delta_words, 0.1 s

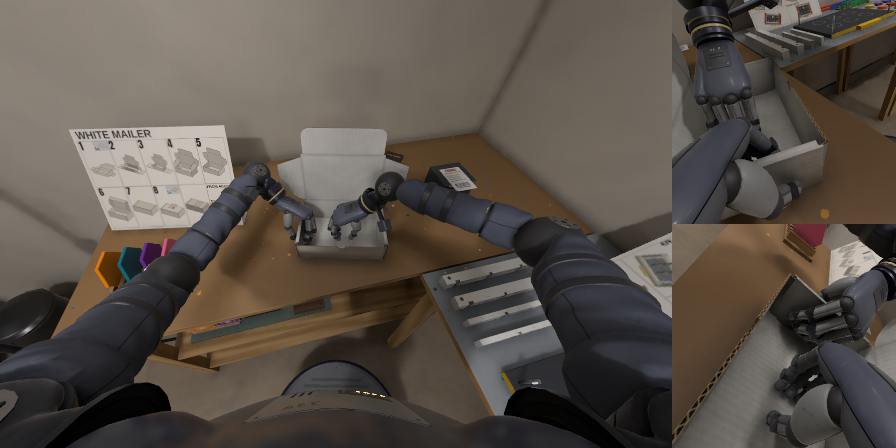R 27 568 402, 0 100 1, -100 0 3, 22, tips 15 29 124, 21 66 125, 4 65 125, -12 66 122, -27 68 110. L -102 551 374, 4 88 -47, -100 6 1, 6, tips 19 -34 124, 19 -55 125, 4 -55 125, -13 -55 122, -27 -55 109. Base. Head 1 52. Camera 585, 0 78 62, 100 0 0

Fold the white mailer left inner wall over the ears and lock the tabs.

R right 1 down 14 near 1 tipnear 1 open 4t499498501i500505501m500500500r500499500l500499500 L left 2 down 17 tipnear 2 ccw 1 tipleft 1 open 5t499502499i500496500m500496500r500496500l500495500 B500500500
